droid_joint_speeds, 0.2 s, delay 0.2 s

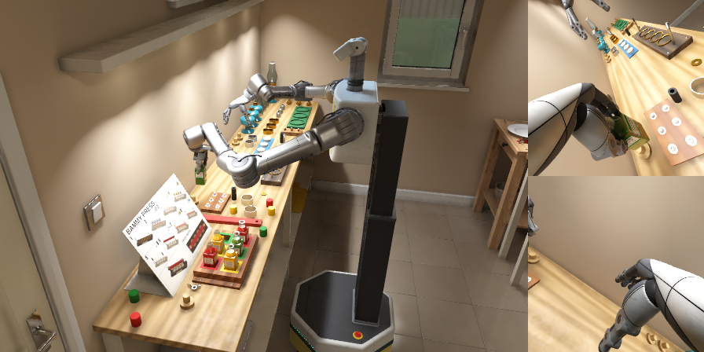R joints 47 61 -41 127 47 -88 65, 626 -253 1149, 0 0 -100, 100 0 0, 104, tips 9 -10 133, 25 112 135, 7 113 135, -11 113 131. L joints 60 38 -51 88 83 -63 -37, 717 74 1040, 15 1 -99, -8 100 0, 39, tips 14 -21 134, 26 -76 136, 6 -76 135, -11 -45 62. Torso joints 852. Base. Camera 76 1668 1915, 18 -86 -48, -98 -21 0

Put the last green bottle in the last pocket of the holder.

[0.00, 0.00, 0.00, 0.00, 0.00, 0.00, 0.00, 0.00, 0.000, 0.000, 0.000, 0.000, 0.000, 0.000, 0.000, 0.000, 0.000, 0.000, 0.000, 0.000, -0.33, 0.62, 0.23, 0.60, 0.26, -0.03, -0.11, 0.77, 0.000, 0.000, 0.000, 0.000, 0.000, 0.000, 0.000, 0.000, 0.000, 0.000, 0.000, 0.000, -0.002, 0.000, 0.000, 0.00]
